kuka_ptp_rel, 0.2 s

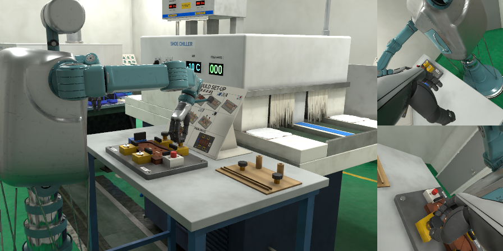R joints 100 14 -106 64 116 -111 -153, 480 -157 84, -1 0 -100, -93 -38 0, 28, tips 15 25 124, 24 69 125, 7 68 125. L joints 88 90 -76 122 127 -80 -71, 315 321 153, 0 0 -100, 18 98 0, 64, tips 15 -7 124, 21 -87 126, 4 -86 125. Torso joints 291. Base. Camera -230 -1279 442, 54 81 -23, 83 -55 1

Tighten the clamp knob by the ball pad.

R: PTP_REL {A1 -0.28, A2 0.66, A3 0.33, A4 -0.90, A5 1.74, A6 0.86, A7 3.33}
R: GRIP(25.2)
R: SET_thumb({thumb_x 0.0, thumb_y 1.4, thumb_z 0.0})
R: SET_middle({middle_x 0.0, middle_y -1.2, middle_z 0.0})
L: PTP_REL {A1 0.01, A2 -0.03, A3 0.01, A4 -0.05, A5 0.01, A6 -0.03, A7 0.00}
L: GRIP(64.6)
